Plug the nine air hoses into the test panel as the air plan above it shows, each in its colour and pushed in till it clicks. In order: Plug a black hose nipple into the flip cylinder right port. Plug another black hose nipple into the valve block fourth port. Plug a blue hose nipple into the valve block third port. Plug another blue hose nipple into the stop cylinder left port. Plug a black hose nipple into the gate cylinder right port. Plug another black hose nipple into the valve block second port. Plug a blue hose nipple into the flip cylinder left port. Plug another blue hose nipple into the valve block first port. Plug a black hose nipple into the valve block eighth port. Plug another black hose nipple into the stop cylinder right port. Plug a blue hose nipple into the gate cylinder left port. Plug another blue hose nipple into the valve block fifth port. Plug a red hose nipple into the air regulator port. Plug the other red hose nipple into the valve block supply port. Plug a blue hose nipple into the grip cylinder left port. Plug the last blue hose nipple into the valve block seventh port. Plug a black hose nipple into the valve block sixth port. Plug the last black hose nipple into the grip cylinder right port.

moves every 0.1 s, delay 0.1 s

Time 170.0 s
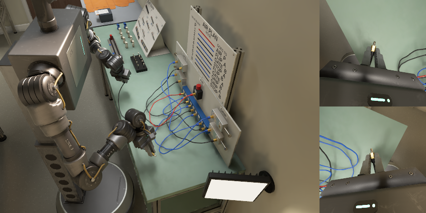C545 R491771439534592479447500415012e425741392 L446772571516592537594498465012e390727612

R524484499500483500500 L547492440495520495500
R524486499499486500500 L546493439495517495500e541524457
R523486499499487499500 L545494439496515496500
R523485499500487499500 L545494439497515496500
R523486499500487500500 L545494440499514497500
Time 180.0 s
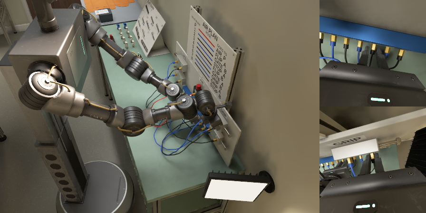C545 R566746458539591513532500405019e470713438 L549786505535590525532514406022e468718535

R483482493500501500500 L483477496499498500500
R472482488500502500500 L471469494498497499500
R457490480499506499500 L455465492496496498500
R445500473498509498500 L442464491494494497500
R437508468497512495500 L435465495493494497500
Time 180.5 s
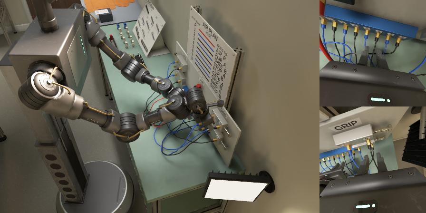C545 R554739452541591511528499404022e464721436 L536773502536591523536509407022e461726541

R436509469497513492500 L436465501494497497500e462528517
R434512473498512491500 L442468515496502496500
R433514478500509493518 L449472528498506495518
R432517481502507495500 L454482543499511495500
R433517484503505497500 L459492552501515494500
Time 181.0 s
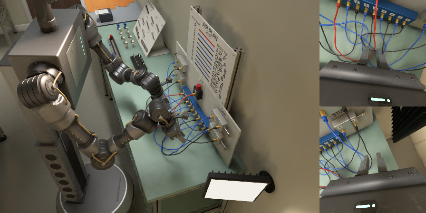C545 R523744438552585500510495401022e438741416 L508758507543589515535499406028e443740553

R433518485503504499500 L461500558502518493500
R435518486503503500500 L463502557502519493500
R441517487503504499500 L467499552502517494500
R450514488502505497500 L472494543502514494500
R465509491501504497500 L481493530502510496500
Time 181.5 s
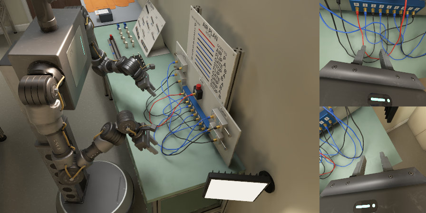C545 R493752431555583501502500400040e407748402 L490756533554584502507498400040e413746577

R479506494500502498500 L489495519501506497500
R491504498 L496498509
hold
L501500502
hold
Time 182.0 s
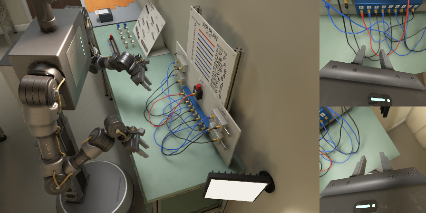C545 R485754429558582499500500400040e396745391 L485754539557582499499499400040e400745583

hold
hold
hold
hold
hold
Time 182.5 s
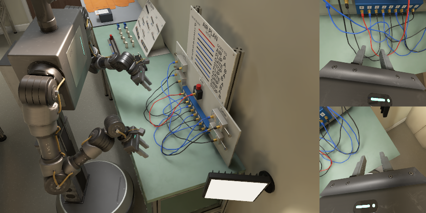C545 R485754429557582499500500400040e396746391 L485754539557582499499500400040e400745583

L500501500
hold
L500500499
hold
hold
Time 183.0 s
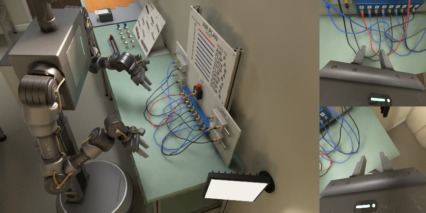C545 R485754429557582499500500400040e396746391 L485755539557582499499500400040e400745583

L500500500
hold
hold
hold
hold
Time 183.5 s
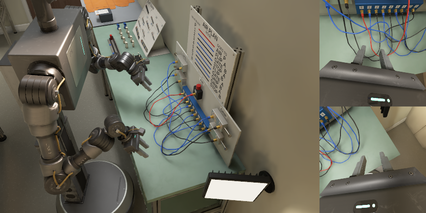C545 R485754429557582499500500400040e396746391 L486755539557582499499500400040e400745583

done
